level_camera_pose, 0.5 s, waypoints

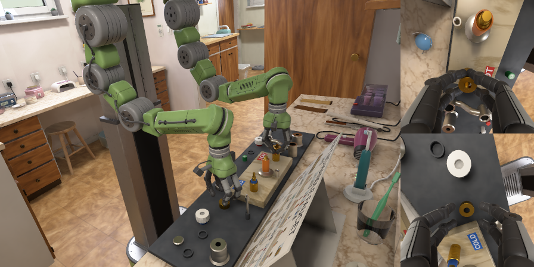R 17 536 660, 0 100 0, -57 0 82, 42, tips 18 -29 146, 18 29 147, -18 29 147, -18 -29 146. L 231 501 856, 0 100 0, -92 0 40, 0, tips 20 6 144, 18 -9 145, -18 -14 145, -18 15 146. Base. Camera 593, -4 43 90, 99 10 0
R504634415500600500443500582042t500500500i500500500m500500500r500500500 L558625464500600500408500540000t500500500i500500500m500500500r500500500 B500500500

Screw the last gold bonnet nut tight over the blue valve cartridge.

R504634415500600500443500582041 L558627464500600500408500540000t499492496i500516492m500518492r500480491
